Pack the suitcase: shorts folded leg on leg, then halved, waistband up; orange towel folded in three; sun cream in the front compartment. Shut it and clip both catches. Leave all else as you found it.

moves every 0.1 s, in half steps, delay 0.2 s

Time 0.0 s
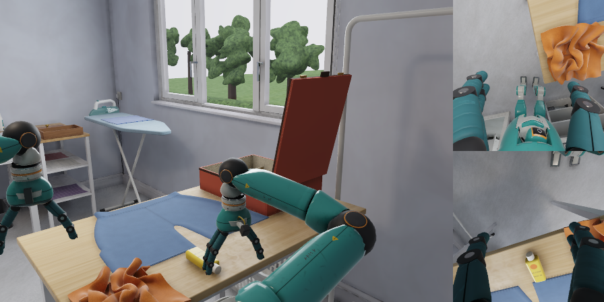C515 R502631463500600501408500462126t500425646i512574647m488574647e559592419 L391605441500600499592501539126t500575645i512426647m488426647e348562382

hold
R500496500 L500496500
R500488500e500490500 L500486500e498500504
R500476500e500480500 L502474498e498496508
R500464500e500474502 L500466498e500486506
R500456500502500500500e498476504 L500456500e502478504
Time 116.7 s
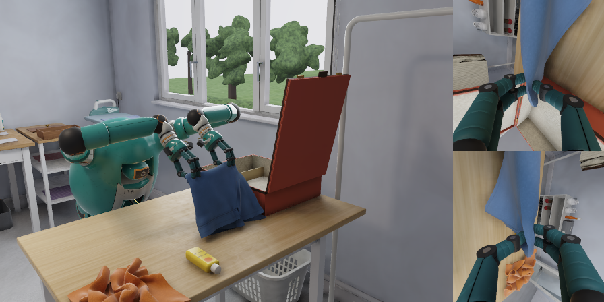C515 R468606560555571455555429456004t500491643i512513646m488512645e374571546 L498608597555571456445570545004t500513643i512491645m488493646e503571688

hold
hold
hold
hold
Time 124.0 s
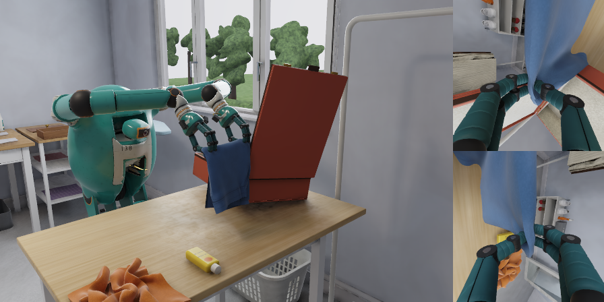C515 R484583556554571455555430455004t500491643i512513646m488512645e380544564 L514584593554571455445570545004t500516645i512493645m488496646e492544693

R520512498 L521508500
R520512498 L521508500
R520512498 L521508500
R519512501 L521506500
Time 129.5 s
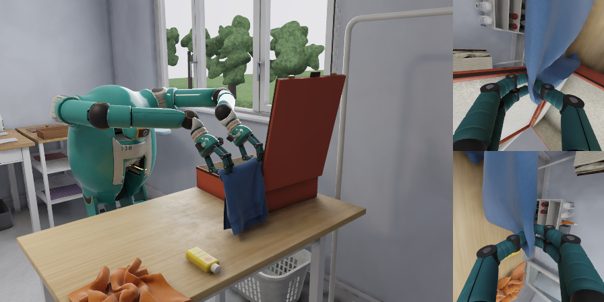C515 R496602555555571456555430455004t500491643i512513646m488512645e391555571 L526602593555571455445571545004t500516645i512493645m488496646e493554693

hold
hold
hold
R490498503 L491500505
R480500506 L481502508
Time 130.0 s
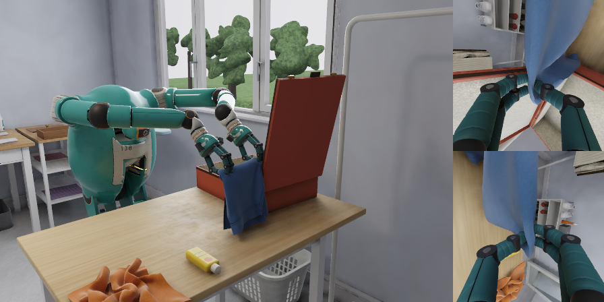C515 R496601555555571456555430455004t500491643i512513646m488512645e391555571 L526602592555571455445571545004t500516645i512493645m488496646e493553693

R472504511501500502500 L473504510501500502500
R464506513 L465506512504500503500
R461506512501500502500 L461508512
R461508512502500504500 L462510514502500504500
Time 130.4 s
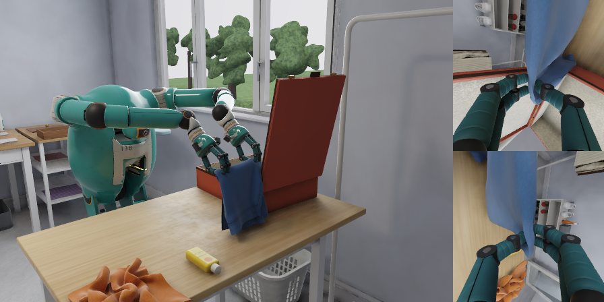C515 R490602557554572456555430455004t500491643i512513646m488512645e386554567 L521603595554572456444570545004t500516645i512493645m488496646e493553695

R462508514 L464512513502500504500
R465510515502500504500 L466512514504500503500
R465510512502500504500 L466512514504502503500
R466512514504500503500 L466512514503500505500
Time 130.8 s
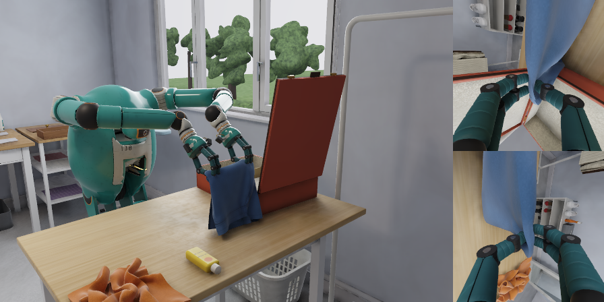C515 R483604560553573457557432454004t500491643i512513646m488512645e381554563 L513605597553573457443568546004t500516645i512493645m488496646e494554696

R466512514505500504500 L466516514503500505500
R466514514504500507500 L466518514505500504500
R468518513504500507500 L467518515506498506500
R468520513506500506500 L467520515506498506500
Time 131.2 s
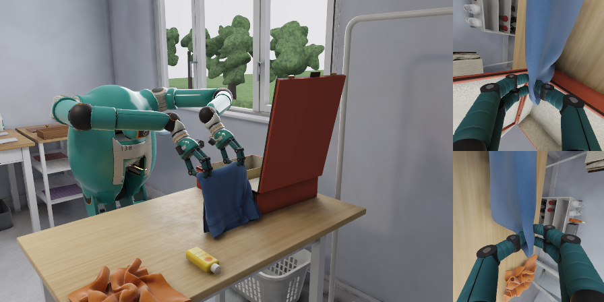C515 R475608563550576459559435452004t500491643i512513646m488512645e377554560 L505609600550576459441565548004t500516645i512493645m488496646e494555697

R468520513506500506500 L466522514506500506500
R469522514505498504500 L468522513506500506500
R471524513505498504500 L471522513505500504500
R472524511504500507500 L471524513503500505500
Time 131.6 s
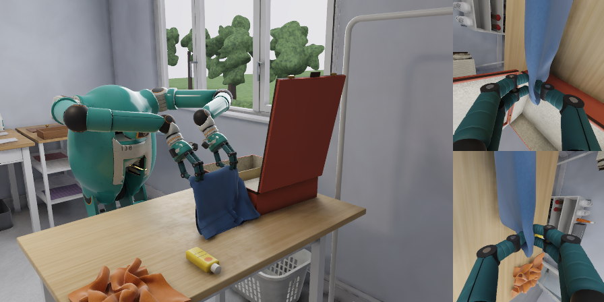C515 R469612566547579462562439450004t500491643i512513646m488512645e373555558 L499614603547580462438561550004t500516645i512493645m488496646e494556696

R472526511504500507500 L471526513504498507500
R473526512506500506500 L471526513506498506500
R474526512506500506500 L473526512506500506500
R475526509506498506500 L474526512506500506500
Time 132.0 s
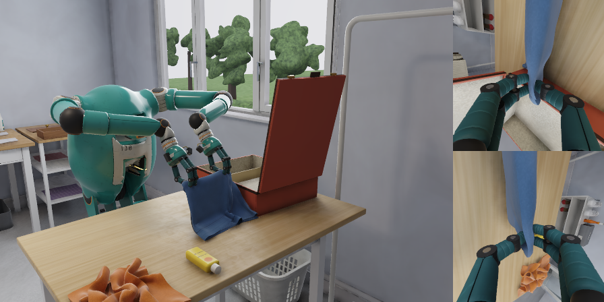C515 R462618569544582465565443449004t500491643i512513646m488512645e371557557 L492619606544583465435556551004t500516645i512494645m488496646e494559695

R475528509506498506500 L476528511507500508500
R476528511507500508500 L476530511507500510500
R478530510507500510500 L476532511507498510500
R479532507506498511500 L476532511507498508500
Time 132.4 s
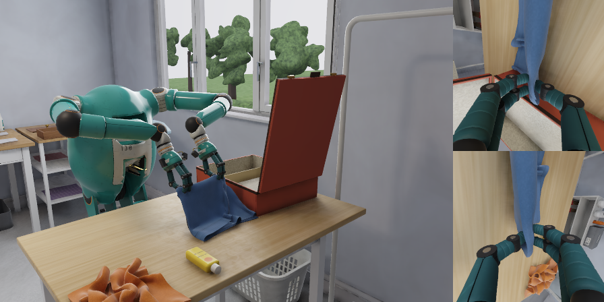C515 R456625571540586469568450447004t500491643i512513646m488512645e368560556 L486626609539587469432550554004t500516645i512494645m488496646e493561694

R479532507505498509500 L478532510507500508500
R479532507507500508500m500482492 L479532507507500510500
R480534506507500510500 L480534506507498510500
R482536505507500510500 L483536507507498510500
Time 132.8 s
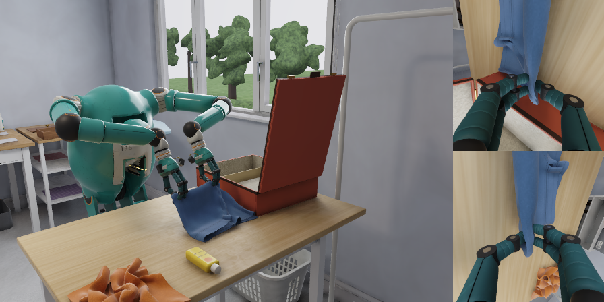C515 R451632573534590473572457445004t500491643i512513646m488512645e367562555 L480634611533591474429542556004t500516645i512494645m488496646e493565693

R485536506507498510500 L486536508505500509500
R488534507507498510500 L488536507505500509500
R489536506507500510500 L489538506507500510500
R492536502507500508500 L491538505507500510500
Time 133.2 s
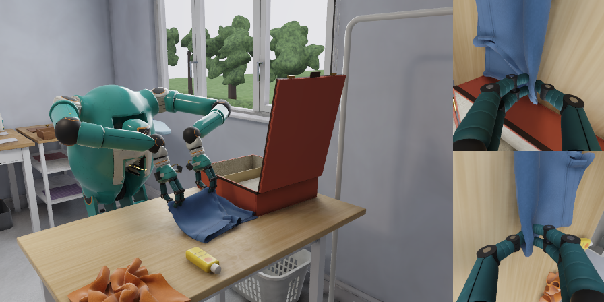C515 R448640574528593478575464444004t500490643i512513646m488512645e367566556 L477641613528593478426536557004t500516645i512494644m488496646e492569692

R494534501507500508500 L493534504507500510500
R495530503507500508500 L495530503507500508500
R496524502504500507500t500523487 L498522501503500505500
R498516501502500504500 L498516501502500504500
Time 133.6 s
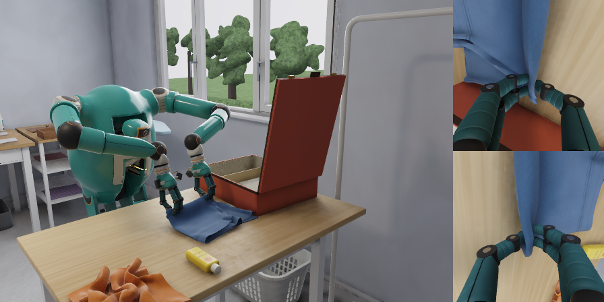C515 R447648575521596484577473442004t500490643i512513646m488512645e369570557 L475649614521596484423526559004t500516645i512494644m488496646e491573690

R498508501 L500508500
hold
hold
hold
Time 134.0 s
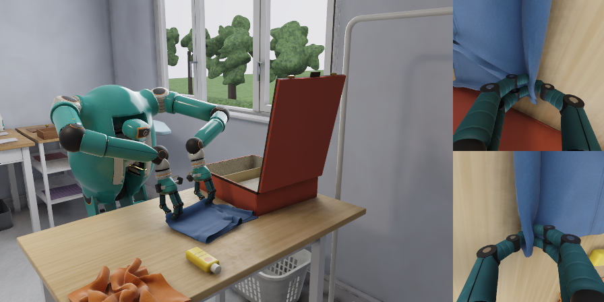C515 R446650576520597484577475442004t500490643i512512646m488512645e369571557 L475652614520597485423525559004t500516645i512494644m488496646e490574690

hold
L500502500
L500506500
L500508500
L500506500
Li500516492
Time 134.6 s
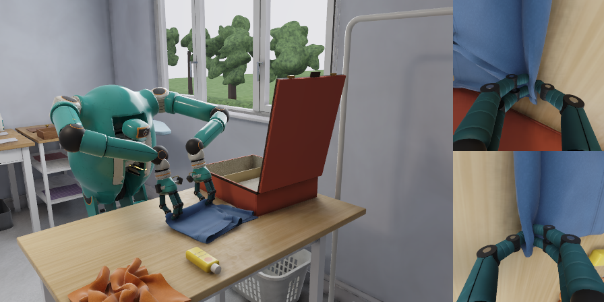C515 R446650576520597484577475442004t500490643i512512646m488512645e369571557 L475653614520597485423525559004t500516645i512494644m488496646e490575690

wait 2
Lt500476488i500513494m500516491
Lt500490495i500500499m500501497
Lt500506500i500485502m500483500
Lt500512501i500480502m500478501
Lt500515502i500480502m500478501
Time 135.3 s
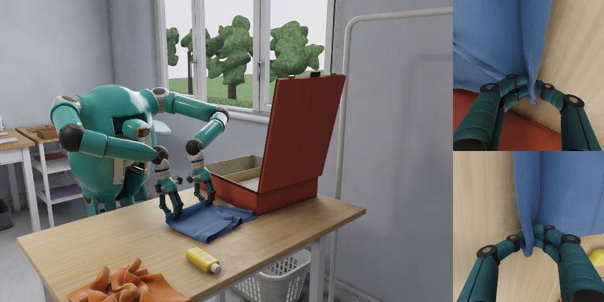C515 R446650576520597484577475442004t500490644i512512646m488512645e369571557 L475653614520597485423525559008t500516644i512490645m488491646e490575690

Lt500509501i500489501m500488500
Lt500503500i500496500m500496500
Lm500501500
Lt500499500i500501500m500501500
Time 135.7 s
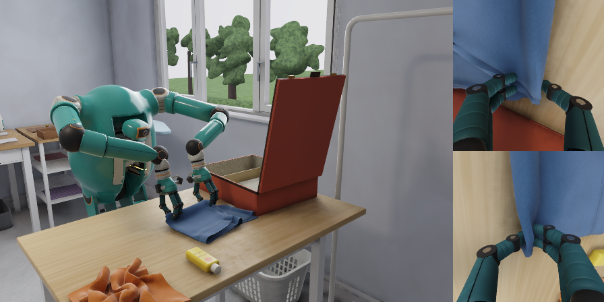C515 R446650576520597484577475442004t500490643i512512646m488512645e369571557 L475653614520597485423525559038t500528646i512473647m488473647e490575690

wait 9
L500484500
L500466500
L500448500
L500440500
L500442500501498502500
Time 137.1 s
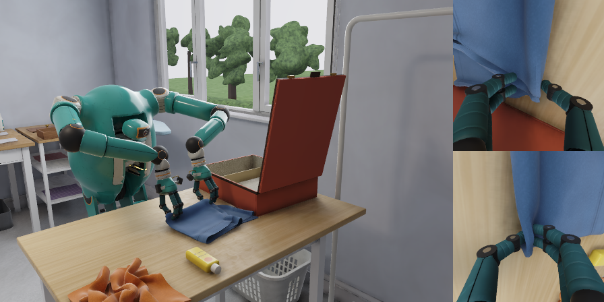C515 R446650576520597484577474442004t500490643i512512646m488512645e369571557 L475646614520597485423525559038t500528646i512473647m488473647e491571690

L499452498501496502500
L504458500502486504500
L510464501502476504500
L515468503503470505500
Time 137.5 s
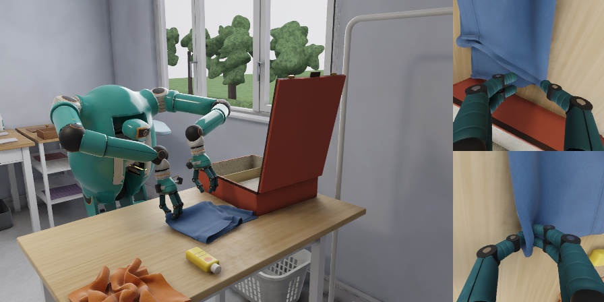C515 R446650576520597484577475442004t500490644i512512646m488512645e369571557 L475636614519597486421524557038t500528646i512473647m488473647e492565691

L519472506503470505500
L523474506501472506500
L528476505502472504500
L529480507502472504500
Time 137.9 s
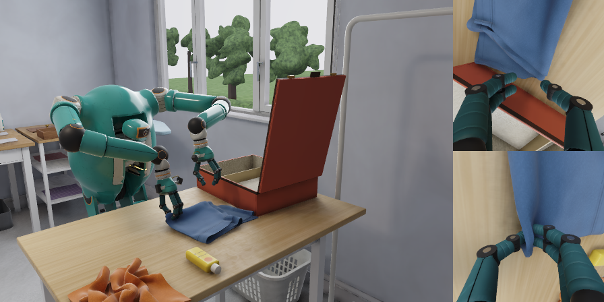C515 R446650576520597484577475442004t500490644i512512646m488512645e369571557 L480629615517598492409519536038t500528646i512473647m488473647e492562691

L529482507503470505500
L529488507503470505500
L528492505500472504500
L526496506495474503500
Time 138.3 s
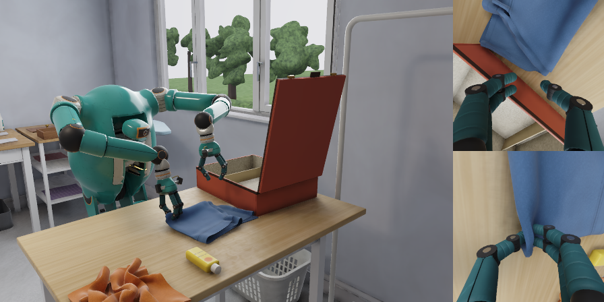C515 R446650576520597484577474442004t500490644i512512646m488512645e369571557 L485625617515599497403516518038t500528646i512473647m488473647e492561691

L522498506490474503500
L520500507488474502500
L522500506487474500500
L521500505485476501500
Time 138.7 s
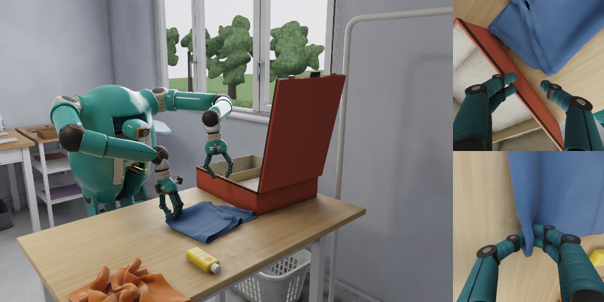C515 R446650576520597484577475442004t500490644i512512646m488512645e369571557 L490624618513599495401513497038t500528646i512473647m488473647e494561695

L522502506485476501500
L522502506487474500500
L520500507487474500500
L519500506485474501500
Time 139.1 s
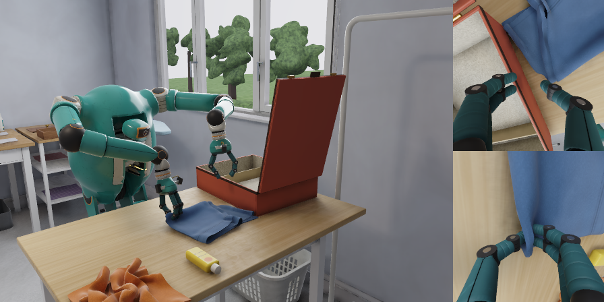C515 R446650576520597484577474442004t500490644i512512646m488512645e369571557 L495624619514598487403511477038t500528646i512473647m488473647e495562702

L521500505485476501500
L519500506487476500500
L519500506487474500500
L516500505488478502500
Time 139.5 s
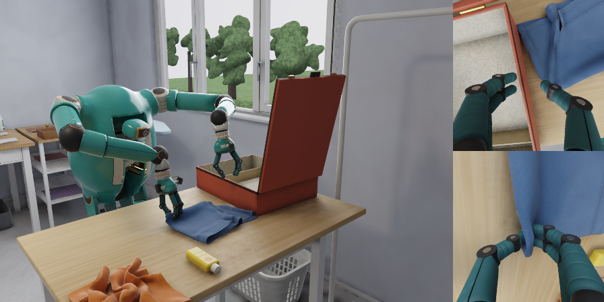C515 R446650576520597484577475442004t500490644i512512646m488512645e369571557 L500624620517596479411506455038t500528646i512473647m488473647e496563707

L515502503489480501500
L511500503491486500500
L505500502493490499500
L503500501
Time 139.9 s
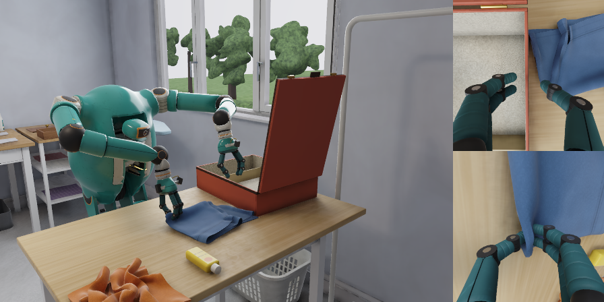C515 R446650576520597484577474442004t500490644i512512646m488512645e369571557 L503624621519595474418501443038t500528646i512473647m488473647e496564711

hold
hold
L502506499501500502500
L503514501
